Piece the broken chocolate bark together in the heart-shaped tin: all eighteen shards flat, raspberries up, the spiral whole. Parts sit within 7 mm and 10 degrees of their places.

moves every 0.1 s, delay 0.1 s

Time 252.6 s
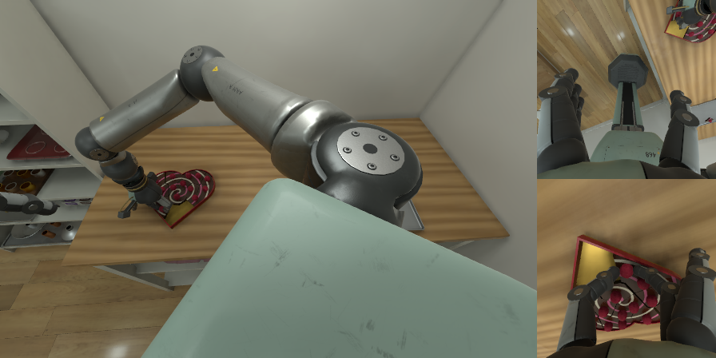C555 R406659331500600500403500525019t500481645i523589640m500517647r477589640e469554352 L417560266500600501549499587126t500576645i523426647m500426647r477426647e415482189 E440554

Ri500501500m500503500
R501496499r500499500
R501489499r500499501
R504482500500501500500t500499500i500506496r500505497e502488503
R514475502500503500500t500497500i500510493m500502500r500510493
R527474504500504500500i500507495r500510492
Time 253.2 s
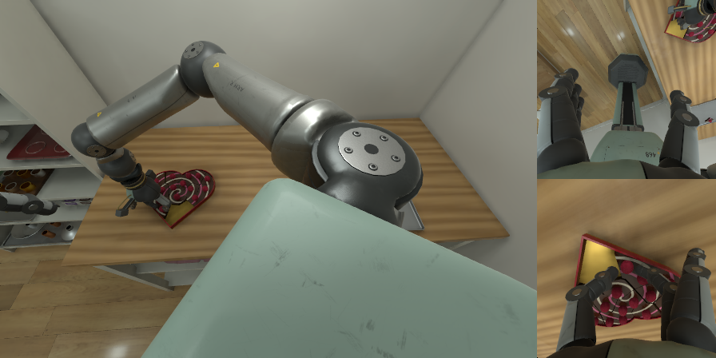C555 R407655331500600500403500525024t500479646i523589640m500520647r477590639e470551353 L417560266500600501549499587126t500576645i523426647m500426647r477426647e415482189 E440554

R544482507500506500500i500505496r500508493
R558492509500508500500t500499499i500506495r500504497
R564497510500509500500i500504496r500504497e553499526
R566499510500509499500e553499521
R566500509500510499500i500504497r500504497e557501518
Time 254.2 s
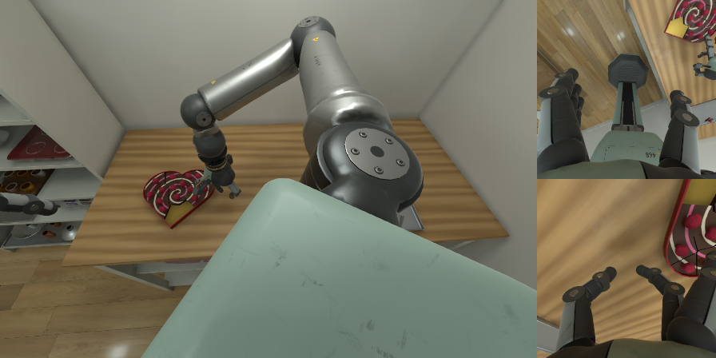C555 R466647342499600501415499553028t500476645i523603629m500522647r477602629e527549372 L417560266500600501549499587126t500576645i523426647m500426647r477426647e414482189 E440554

R563499508500509500500
R564499508500509500500
R562500508499509500500
R562500508499510500500e572505456
R564500509500510500500e565490451
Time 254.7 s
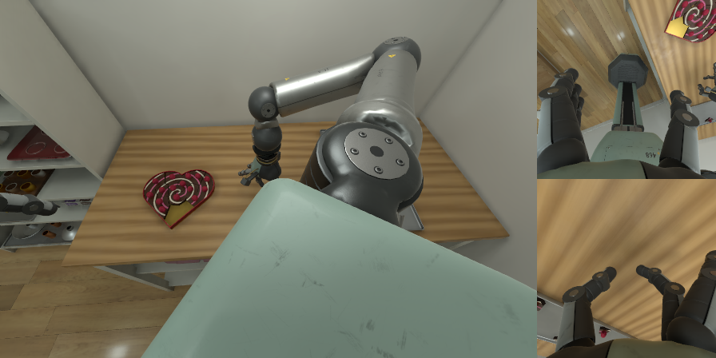C555 R500647348498600501425498567028t500476645i523603629m500522647r477602629e569555360 L417560266500600500549499587126t500576645i523426647m500426647r477426647e414482188 E440554

R564500509500509500500e553473450 Le501500502
R564499509501509500500e543467448
R563498510501510500500e536473447
R562499510501510500500e531483446
R563500509500509501500e525487448
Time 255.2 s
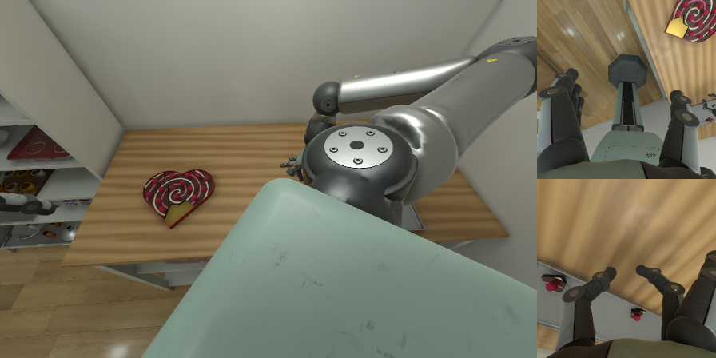C555 R535647354499600502439498579028t500476645i523603629m500522647r477602629e598543332 L416560266500600501549499587126t500576645i523426647m500426647r477426647e414482189 E440554

R563500509500509501500e518490454
R563500509500510500500e513491461
R562500509501510500500e508494468
R563499510501509500500e504488476
R564500510500509500500e497475492
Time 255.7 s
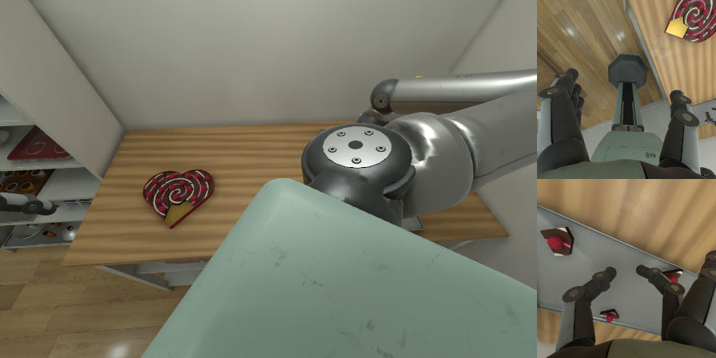C555 R570647361498600502454497589028t500476645i523603629m500522647r477602629e608537308 L416560266500600500549499587126t500576645i523426647m500426647r477426647e414482189 E440554

R564500509500510500500e490464506
R562499510501510499500e487465514
R556499509501508499500e491483513
R547502507501507500500
R537505505501505500500
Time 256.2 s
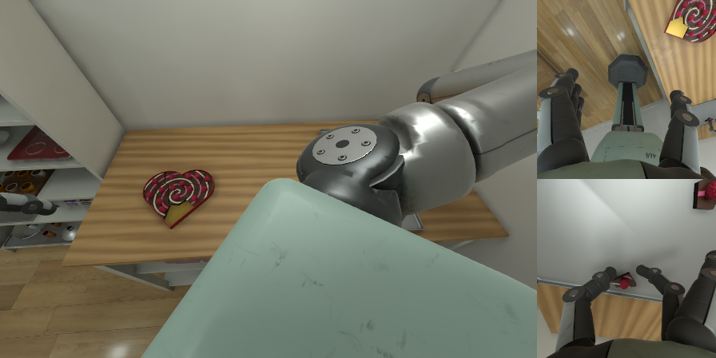C555 R603647367499600502469498595028t500476645i523603629m500522647r477602629e604524309 L416560266500600500549499587126t500576645i523426647m500426647r477426647e414482189 E440554

R527507503501504499500
R516509501
R507508500500501500500
R502505500
hold
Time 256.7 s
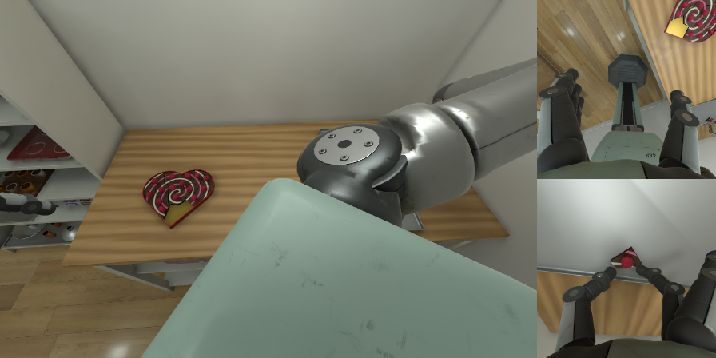C555 R616652369499600503475497597028t500476645i523603629m500522647r477602629e604528311 L416560266500600501549499587126t500576645i523426647m500426647r477426647e414482189 E440554

hold
R500499498
hold
hold
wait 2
R500503500
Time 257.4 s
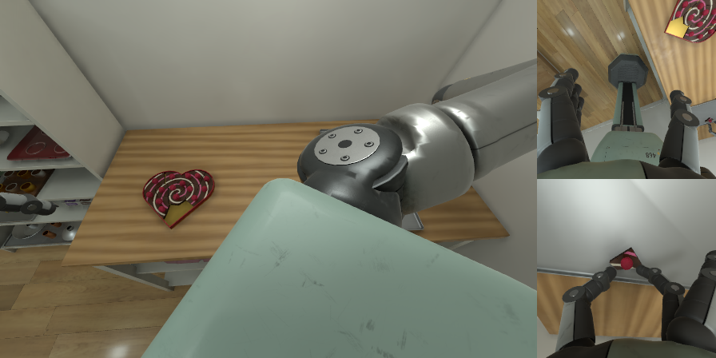C555 R616652369499600503476497597028t500476645i523603629m500522647r477602629e604529312 L416560266500600500549499587126t500576645i523426647m500426647r477426647e414482189 E440554

R500506501
R500509501
R500510500t500501500m500497499
R500509499t500504500m500494499
R501506499
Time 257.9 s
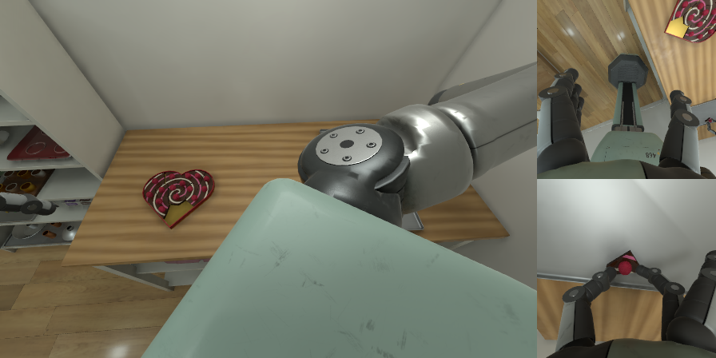C555 R616657370499600503476497597026t500476645i523603629m500521647r477602629e605531313 L416560266500600500549500587126t500576645i523426647m500426647r477426647e414482189 E440554

R501503499t500504500m500495500
R500501499t500504500m500496500
Rt500504500m500496500
Rt500499500m500499500
Rt500502499i500498502m500495498r500498502
Rt500503499i500494505m500494498r500494505
Rt500504499m500494498
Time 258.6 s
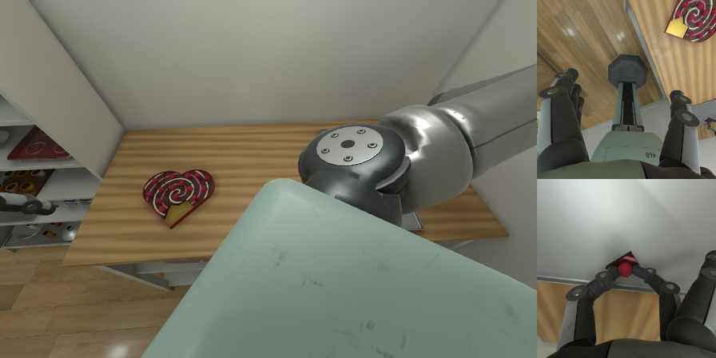C555 R616658370499600503476497597017t500480645i523603629m500515647r477602629e605533314 L416560266500600500549499587126t500576645i523426647m500426647r477426647e414482189 E440554

Rt500504499i500494505r500494505
R500500498i500494505r500494505
Ri500494505r500494504
Ri500497502m500494498r500498501
hold
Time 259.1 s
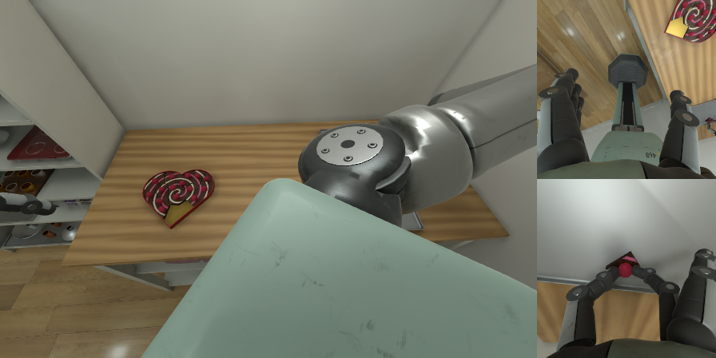C555 R616658370499600503476497597015t500481644i523594637m500514646r477593637e605533314 L416560266500600500549499587126t500576645i523426647m500426647r477426647e414482189 E440554

R499500499i500501499r500497502
hold
R500499499
R500498499
R500494499
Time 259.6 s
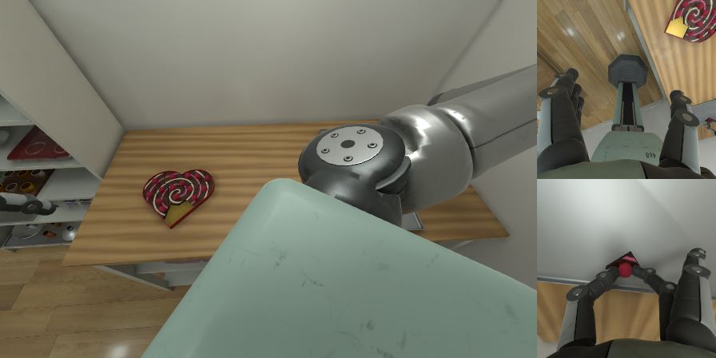C555 R616658370499600503476497597015t500481645i523589640m500514646r477589640e605533314 L416560266500600501549499587126t500576645i523426647m500426647r477426647e414482189 E440554

R500488499
R496481498
R488473497500497500500
R473473495500493500500
R455482492500489500500
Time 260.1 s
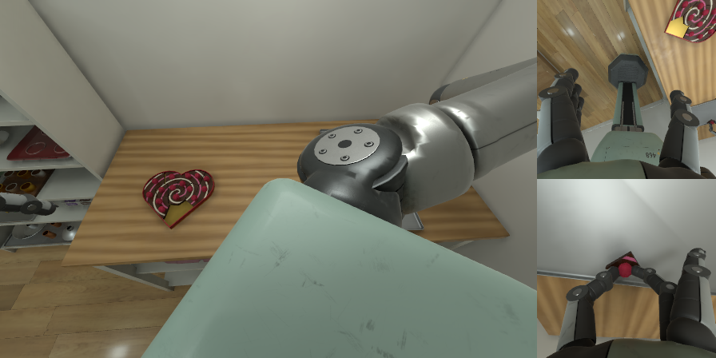C555 R614651369499600503474497596015t500481645i523589640m500514646r477589640e604527311 L416560266500600500549500587126t500576645i523426647m500426647r477426647e413482189 E440554

R443492491500487500500
R439497491500486500500
R439499491500485500500
R439499490500485501500t500504499r500499500
R438499489500485501500e496504516
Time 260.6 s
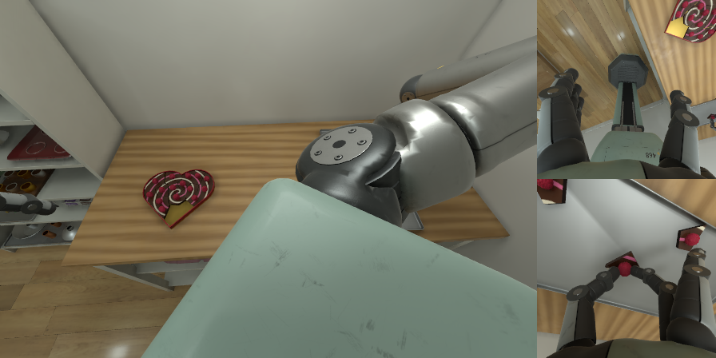C555 R584646365499600503451497587013t500482644i523589640m500513646r477589640e601520312 L416560266500600500549500587126t500576645i523426647m500426647r477426647e414482189 E440554

R440499489500485500500r500499501e495507521
R439499489500485500500e491509528
R438499488500485501500e487511533
R438499488500485501500r500500499e484515537
R439499488500485500500r500502499e480519542
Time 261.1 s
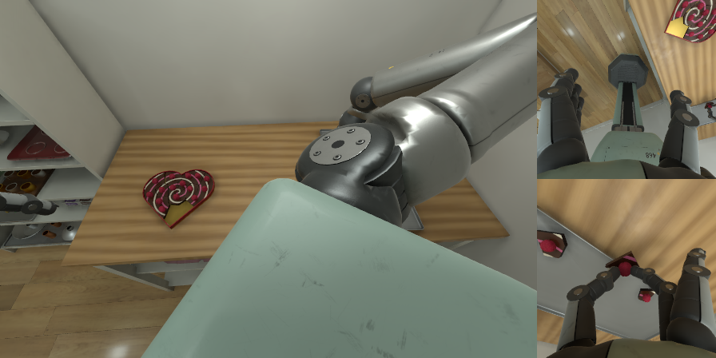C555 R550646359498600502429497570013t500482645i523589640m500513646r477588641e597524325 L416560266500600500549500587126t500576645i523426647m500426647r477426647e414482189 E440554

R440499488500485500500r500501499e476524544
R439499487500485500500e469529547
R439499486500485500500r500501499e464534547
R440499486500485500500r500499500
R439498486500485500500
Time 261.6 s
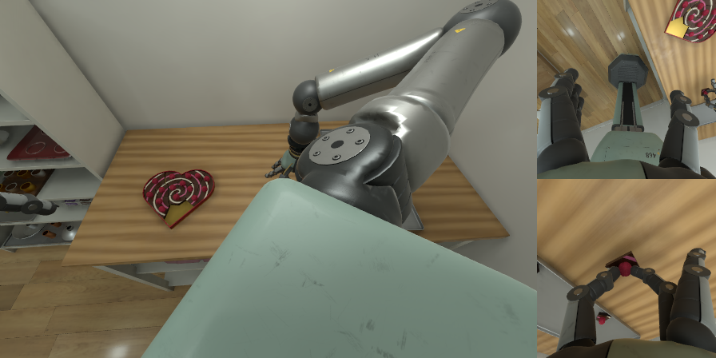C555 R516646352497600501412497547013t500482645i523589640m500513646r477588640e582538349 L416560266500600500549500587126t500576645i523426647m500426647r477426647e414482189 E440554

R439499485500485500500
R443499486501486500500
R452499487501488500500
R458499487500489500500e450523515
R456499487500489500500e445511513
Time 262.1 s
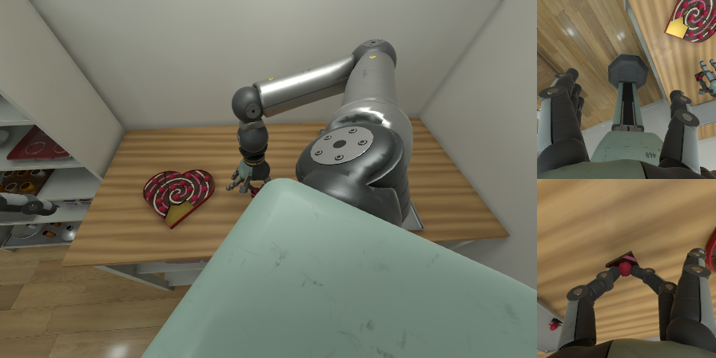C555 R485646344497600501403497522013t500482645i523589640m500513646r477587640e553558367 L417560266500600500549500587126t500576645i523426647m500426647r477426647e414482188 E440554

R448499485501487500500e435502512
R441498484501486500500e429494508
R438499482500485500500e427486502
R440499482500485500500e431477496
R441498482500486501500e432471489 Le501501501
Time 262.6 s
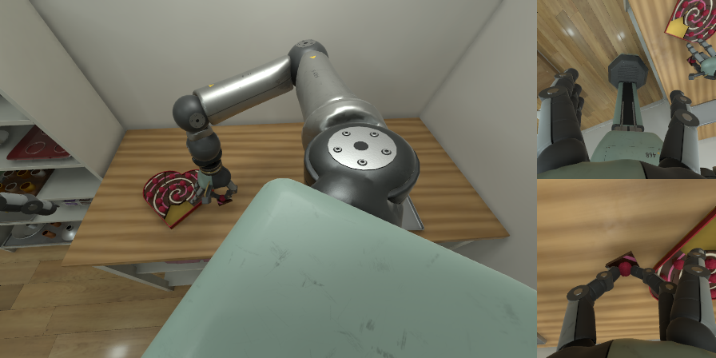C555 R456646336497600500400497498013t500482645i523589640m500513646r477587640e518558372 L417560266500600500549500587126t500576645i523426647m500426647r477426647e415482188 E440554

R444498483500486501500e437470483
R446499484500486501500e443480479
R451503485500488501500
R460506487500490501500
R471509490500493501500
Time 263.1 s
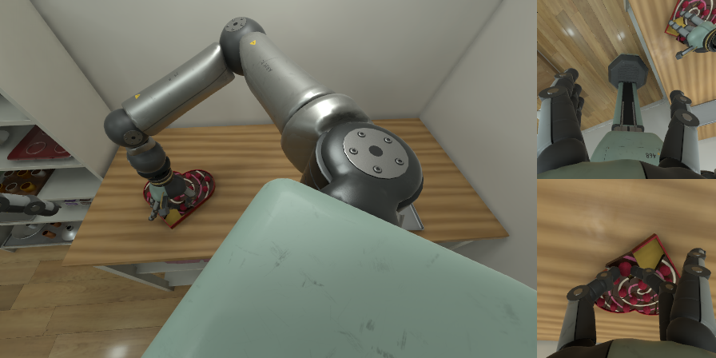C555 R426647327497600499404497472013t500482645i523589640m500513646r477587640e486547363 L417560266500600500549500587126t500576645i523426647m500426647r477426647e415482189 E440554

R484512494500496500500
R493511497
R498508498500499501500
R500504499
R501501500
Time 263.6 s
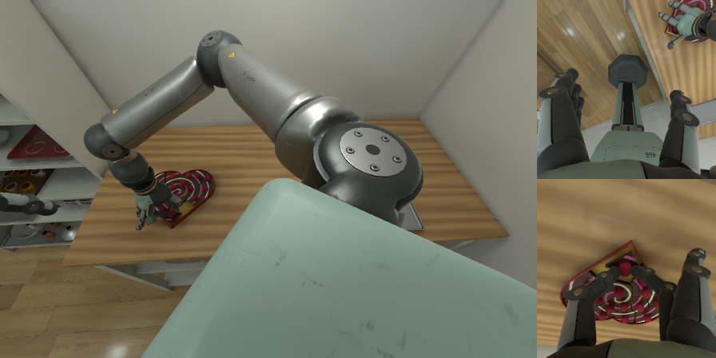C555 R417652324497600499406497465013t500482645i523589640m500513646r477587640e477550358 L417560266500600501549499587126t500576645i523426647m500426647r477426647e415482189 E440554

hold
hold
hold
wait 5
R501499499500499500500
R502500499499496501500
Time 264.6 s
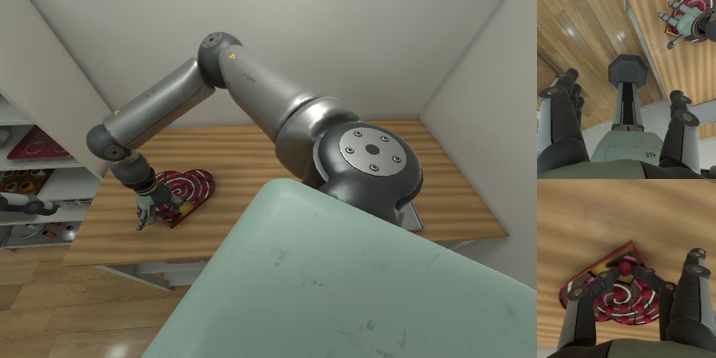C555 R417653324497600499407497464013t500482645i523589640m500513646r477587640e477551358 L417560266500600501549499587126t500576645i523426647m500426647r477426647e415482189 E440554

R501500499498495502500
R501501499499496502500
R501502499499497501500
R501504499
R501504499
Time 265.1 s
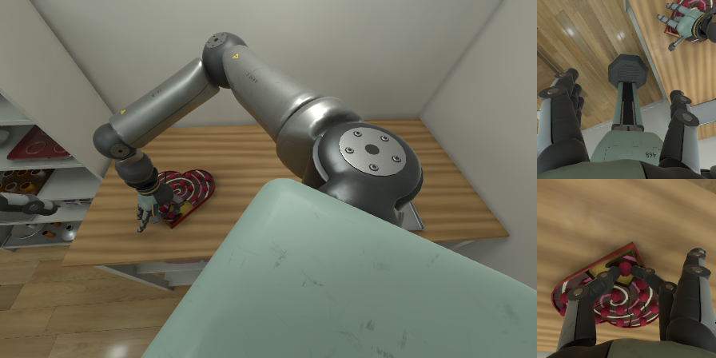C555 R417654324495600496409494458013t500482645i523589640m500513646r477587640e479551359 L417560266500600501549499587126t500576645i523426647m500426647r477426647e415482189 E440554

R501505499
R500504499
R500504498
R500504497
R501504496
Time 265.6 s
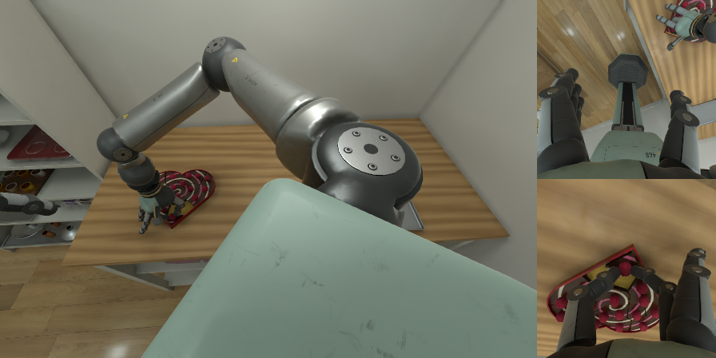C555 R417657324495600496409494458013t500482645i523589640m500513646r477587640e479553359 L417560266500600501549499587126t500576645i523426647m500426647r477426647e415482189 E440554

R501503497t500502499i500502498m500498499
Rt500501500i500501500m500499500
R501500499t500499500m500501500
Ri500501499
Rt500498500m500501500
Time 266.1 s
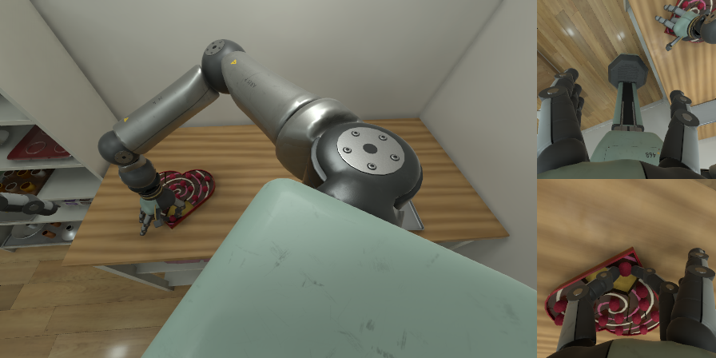C555 R417658323495600496409494458015t500481645i523589640m500514646r477587640e478554359 L417560266500600501549499587126t500576645i523426647m500426647r477426647e415482189 E440554

Rm500501500
Rt500498500m500502500
hold
Ri500502499r500502499
R501496499t500501500i500507495m500502500r500509495
R501489499t500501500i500509493m500502500r500511493
R504481502500501500500t500498500i500505496m500505500r500510492
R511474508500503500500t500497500e513484507
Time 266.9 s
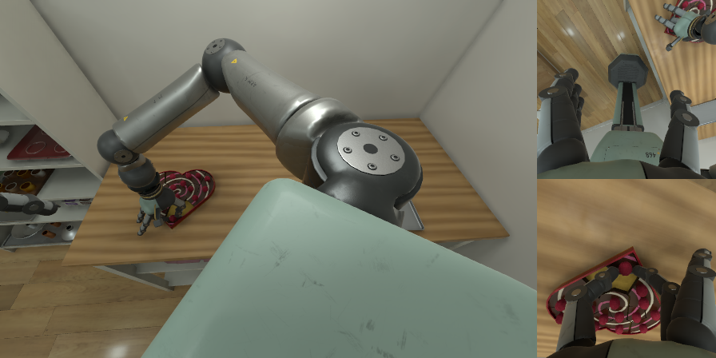C555 R417656323495600496409494458020t500480645i523594637m500517646r477595636e479553359 L417560266500600500549499587126t500576645i523426647m500426647r477426647e415482189 E440554

R522475516499507499500i500504497r500504497e524484513
R537485527498511498500m500502500r500507494e540493520
R548494532497513498500i500504497e551501521
R553498534497515498500i500504496r500504496e559501521
R555500530497515498500i500504496r500501499e559501515
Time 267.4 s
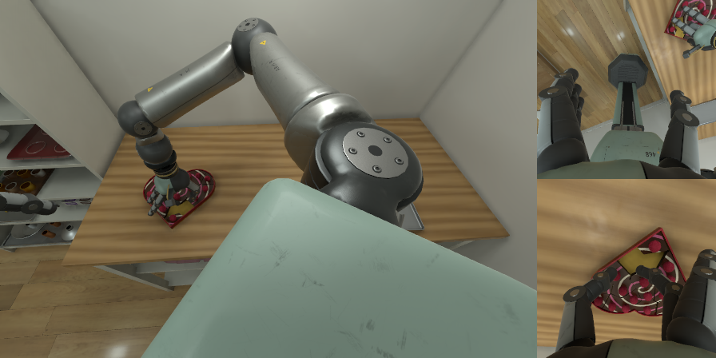C555 R432647334496600494404494473027t500477645i523598633m500522646r477602630e497548368 L417560266500600501549499587126t500576645i523426647m500426647r477426647e415482189 E440554

R557499525497515498500
R558499519497514499500
R560500514497514499500i500506494
R561499509497513499500
R562499505497513499500i500504496
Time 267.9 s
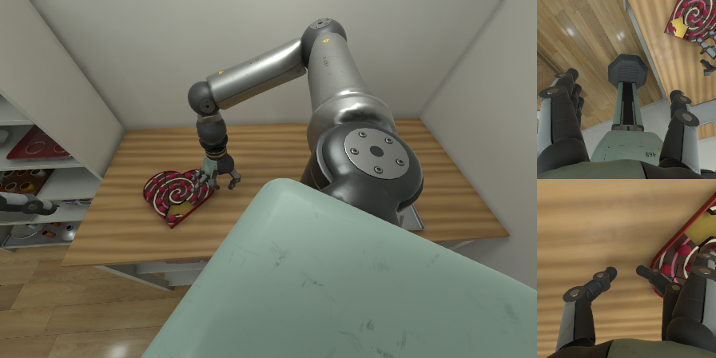C555 R463647348496599490400496500027t500477645i523598633m500522646r477603629e533550372 L417560266500600501549499587126t500576645i523426647m500426647r477426647e415482188 E440554

R563499501497512499500i500504496
R562499496497511499500
R563500492497511499500i500504496
R561500489497511500500
R562500487497511500500e561494453
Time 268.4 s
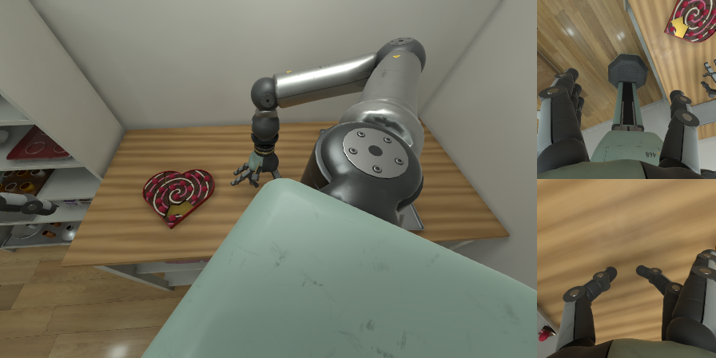C555 R497647349494599485403497523027t500477645i523598633m500522646r477603629e571554359 L417560266500600500549499587126t500576645i523426647m500426647r477426647e414482188 E440554

R562499485498510500500e553481449
R562499484498510500500i500504496
R559499483498509500500
R560500482498509500500e537484436
R560500480498510501500i500506494e528479435
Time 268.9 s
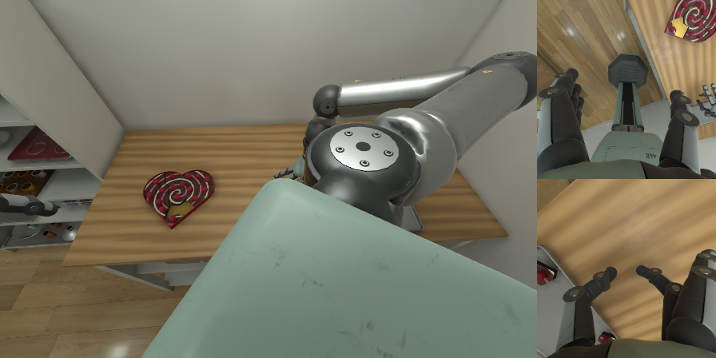C555 R530648342490598483409498541027t500477645i523598633m500522646r477603629e599548330 L416560266500600500549499587126t500576645i523426647m500426647r477426647e414482189 E440554

R559500479498509501500e516469444
R556500481498508500500i500504496e505459460
R548502484498508500500i500504496e498459474
R541504486499507500500e493464487
R532506489499505500500i500504496e493472496
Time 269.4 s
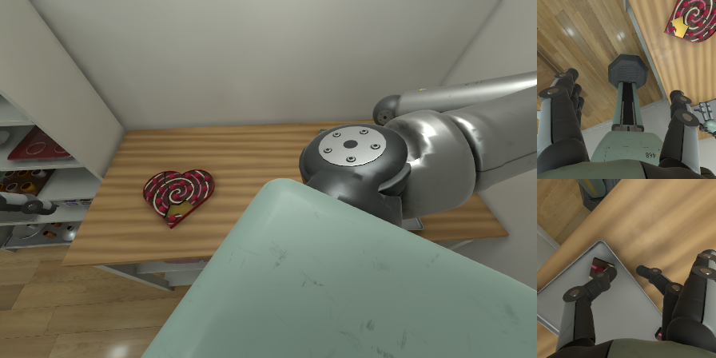C555 R561648333487597481417500555027t500477645i523598633m500522646r477603629e607530304 L416560266500600501549499587126t500576645i523426647m500426647r477426647e414482189 E440554

R522507492e494483504
R515508495500502500500e494489509
R507506497e495493510
R502504498i500504496e497497507
hold
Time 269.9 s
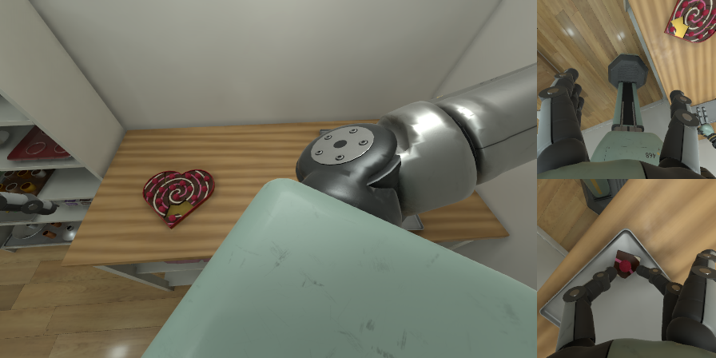C555 R572652330485597481420500560027t500477645i523598633m500522646r477603629e603520305 L416560266500600500549500587126t500576645i523426647m500426647r477426647e414482189 E440554

hold
hold
Ri500504496
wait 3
Ri500504496
hold
R500500498
hold
hold
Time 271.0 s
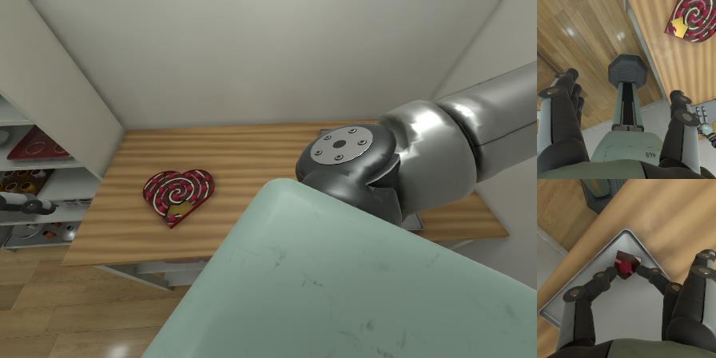C555 R572653329486597481420500560027t500477645i523597634m500522646r477603629e603520306 L416560266500600500549499587126t500576645i523426647m500426647r477426647e414482189 E440554

R500499499i500504497
hold
R501502499e499500505
R501506499i500504496e498500510
R502510499e497502513
R502511499t500501500e497503513
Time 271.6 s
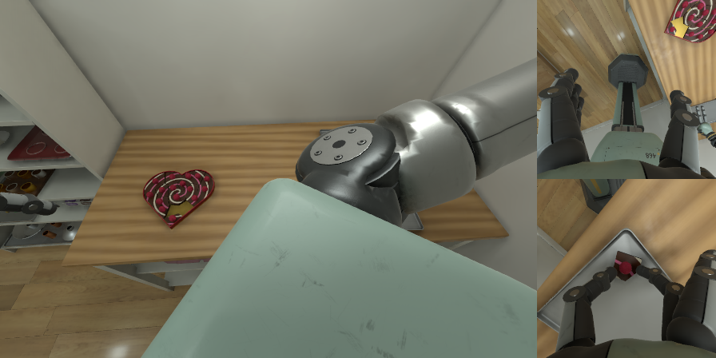C555 R572655329485597481420500560027t500477645i523600632m500522646r477603629e603520308 L416560266500600501549499587126t500576645i523426647m500426647r477426647e414482189 E440554

R501509499t500504500m500496500e497502512
R500506498e496501511
R500503498t500504500m500496500e496499509
R501501499t500504500m500496500e496497508
Rt500504500m500496500e497498506
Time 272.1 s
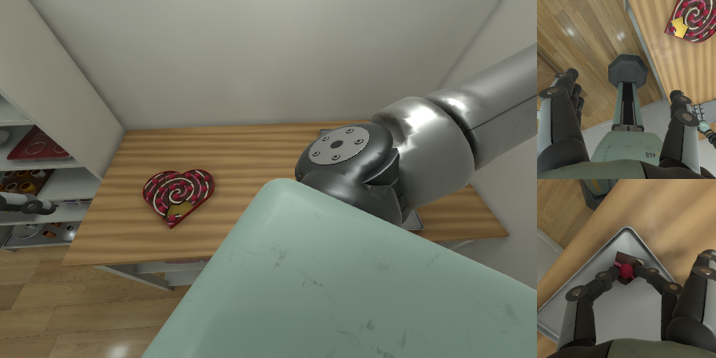C555 R573659329485597480420500560020t500481645i523599633m500518646r477603629e601521314 L416560266500600501549499587126t500576645i523426647m500426647r477426647e414482189 E440554

Rt500504500m500496500
Rt500504500m500501500
Rt500502500i500503497m500496499r500499501
Rt500503499i500501499m500493498r500496504
Ri500499501r500494505
R500497500t500504499i500498502m500492498r500494505e496495504
R500492499i500498502m500493498r500496503e491487508
